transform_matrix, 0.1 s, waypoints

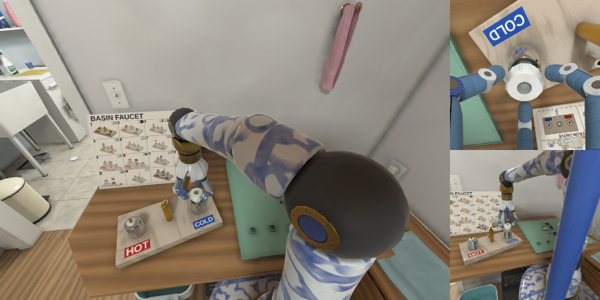R 382 183 118, 0 0 -100, 68 73 0, 52, tips 0 -34 147, 29 17 147, -30 17 147. Base. Camera 25 139 570, 77 -11 -62, -14 -99 0
matrix: -0.732 0.681 -0.005 0.382 0.681 0.732 0.002 0.183 0.005 -0.001 -1.000 0.118; gripper: 0.052; thumb: 0.000 -0.034 0.147; index: 0.029 0.017 0.147; middle: -0.030 0.017 0.147
base: 0.000 0.000 0.000

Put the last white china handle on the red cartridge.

matrix: -0.732 0.681 -0.005 0.380 0.681 0.732 0.002 0.174 0.005 -0.002 -1.000 0.148; thumb: 0.000 -0.034 0.146; index: 0.030 0.017 0.147
base: 0.000 0.000 0.001
